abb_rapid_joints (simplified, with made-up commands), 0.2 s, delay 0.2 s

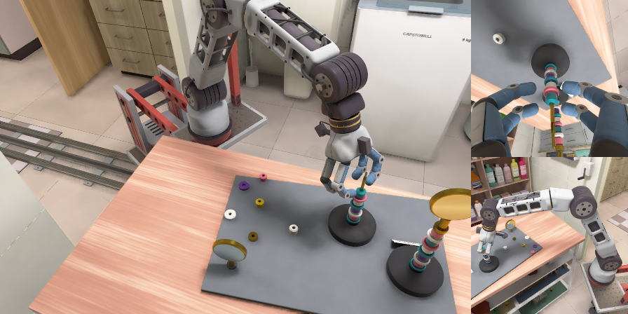R joints 6 25 76 0 59 -90, 994 -70 998, 35 -3 -94, 10 99 0, 35, tips 18 -26 131, 18 25 131, -18 25 131, -18 -25 131. Torso joints 211. Base. Camera 1229 -546 1607, -57 41 -71, 64 76 -7
MoveAbsJ [6.0,24.5,75.9,0.2,59.1,-90.3], v10, fine, tool0;
g_MoveTo 35.1;
Set_thumb [18.0,-25.7,130.9];
Set_index [18.4,25.4,130.5];
Set_middle [-18.4,25.2,130.6];
Set_ring [-18.4,-25.0,130.5];
Set_torso [211.4];
Set_base [0.0,0.0,0.0];

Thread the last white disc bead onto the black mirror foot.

MoveAbsJ [12.7,16.3,89.1,1.5,54.4,-93.6], v300, fine, tool0;
g_MoveTo 38.6;
Set_thumb [18.0,-27.4,131.0];
Set_index [18.4,27.8,130.4];
Set_middle [-18.4,27.8,130.5];
Set_ring [-18.4,-27.0,130.5];
Set_base [-0.2,-0.1,0.0];
